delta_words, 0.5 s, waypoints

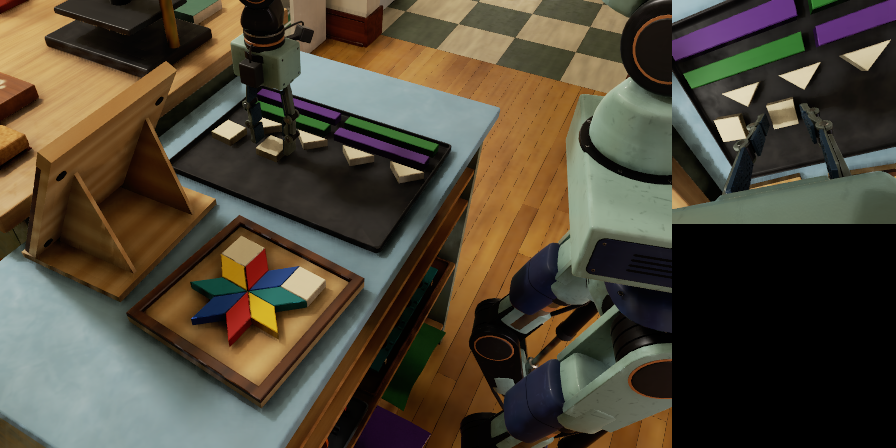R -111 647 889, 0 100 0, 86 0 -52, 57. Base. Camera 689, 0 70 72, 100 0 0

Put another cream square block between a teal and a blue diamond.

R left 1 down 4 away 1 tipaway 0 close 16
